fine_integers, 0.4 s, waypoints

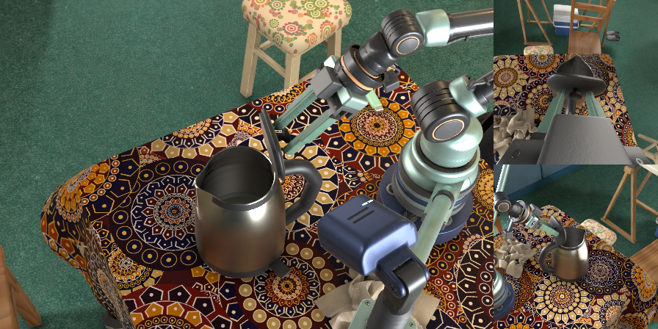R 220 183 1078, 48 40 -78, 70 -71 7, 38. Camera -9 736 1844, 27 -51 -82, -88 -48 0
21996,18302,107770,-25757,-11033,-9345,3771

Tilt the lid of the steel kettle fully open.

21769,18108,108157,-25786,-11041,-9279,5030
